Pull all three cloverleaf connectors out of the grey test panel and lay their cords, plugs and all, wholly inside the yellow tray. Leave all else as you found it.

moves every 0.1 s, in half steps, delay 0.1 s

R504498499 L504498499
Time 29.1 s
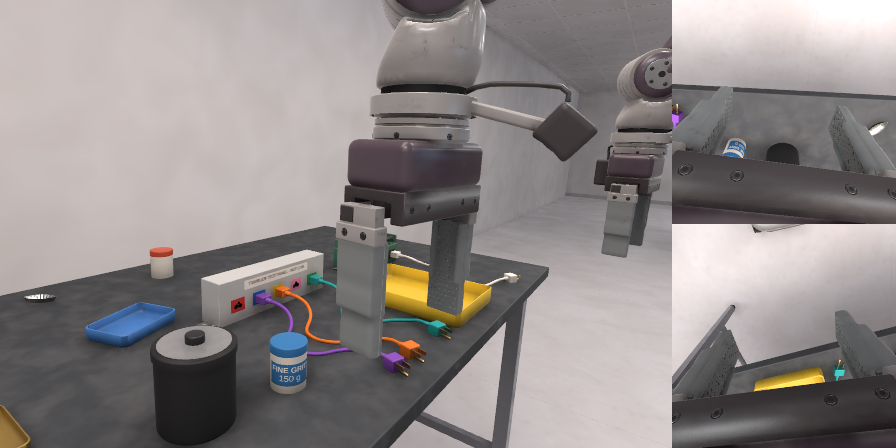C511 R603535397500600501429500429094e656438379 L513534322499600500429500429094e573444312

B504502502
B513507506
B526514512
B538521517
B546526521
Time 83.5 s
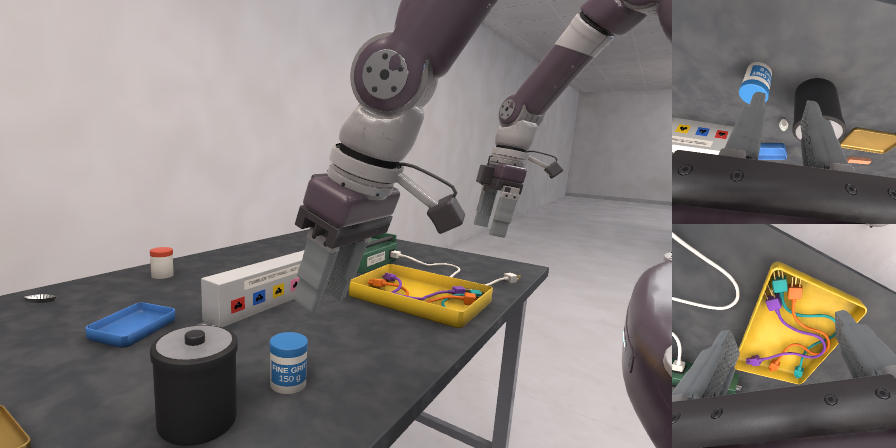C511 R578542458483599501496500400094e613441412 L495542357473594521439500421036e552438321

done
